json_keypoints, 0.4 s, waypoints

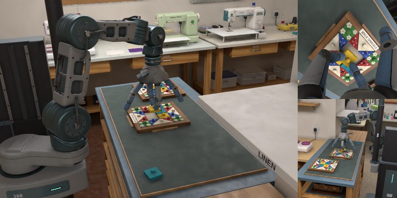R -38 476 78, 0 0 -100, -100 -2 0, 21, tips 0 -20 157, 108 0 150, 0 20 158, -106 0 151. Base. Camera 991 192 547, -89 23 -39, 26 96 -4
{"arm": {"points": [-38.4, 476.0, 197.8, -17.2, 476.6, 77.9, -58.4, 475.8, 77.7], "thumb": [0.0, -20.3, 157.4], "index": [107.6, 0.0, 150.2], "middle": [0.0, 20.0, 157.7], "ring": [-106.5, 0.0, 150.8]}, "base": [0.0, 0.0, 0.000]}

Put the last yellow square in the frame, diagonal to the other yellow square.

{"arm": {"points": [-70.0, 467.8, 192.9, -56.4, 468.2, 73.0, -82.6, 467.9, 72.8], "thumb": [0.0, -15.8, 155.5], "index": [107.6, 0.0, 150.1], "middle": [0.0, 13.0, 154.7], "ring": [-106.5, 0.0, 150.7]}, "base": [0.2, 0.0, 0.000]}
